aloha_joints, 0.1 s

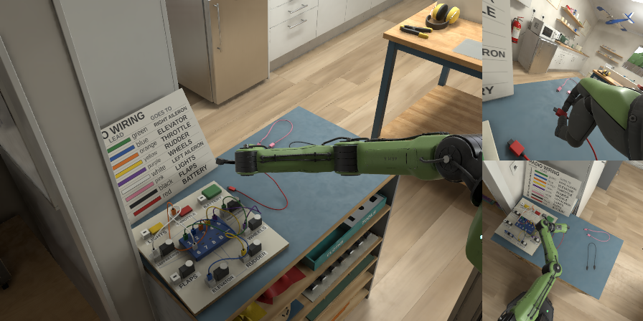R joints 17 54 62 -97 106, 348 -710 942, -5 -26 -96, -62 -75 23, 2, tips 17 34 106, 18 58 108, 6 44 63, -10 43 57. Torso joints 766. Base. Camera 752 319 1941, -26 -71 -66, -92 38 -4
[0.294, 0.940, 1.084, -1.696, 1.843, 0.02, 0.017, 0.034, 0.106, 0.018, 0.058, 0.108, 0.006, 0.044, 0.063, -0.010, 0.043, 0.057, 0.766, 0.000, 0.000, 0.000]

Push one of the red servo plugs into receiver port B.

[0.169, 0.989, 1.259, -1.719, 2.013, 0.00, 0.018, 0.037, 0.104, 0.019, 0.055, 0.106, 0.007, 0.045, 0.063, -0.010, 0.043, 0.057, 0.766, 0.000, 0.000, 0.001]
